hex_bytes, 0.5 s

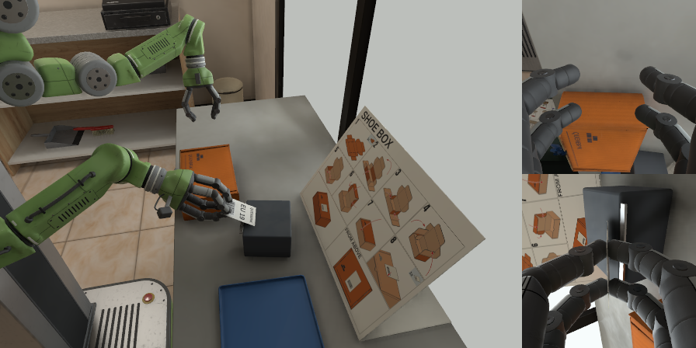R -96 546 556, 88 48 -3, -48 88 1, 0, tips 19 -7 146, 18 5 145, -18 5 145, -18 -7 146. L -200 541 974, 6 95 -30, 98 0 19, 48, tips 18 32 147, 18 -32 147, -18 -32 147, -18 32 146. Base. Camera 658, -1 63 78, 100 2 0

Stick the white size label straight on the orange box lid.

44379057B5B170C735FFF8008008008008008008008008008008008007FF8058028008008009F5800800800800800800800800800800800800800800800
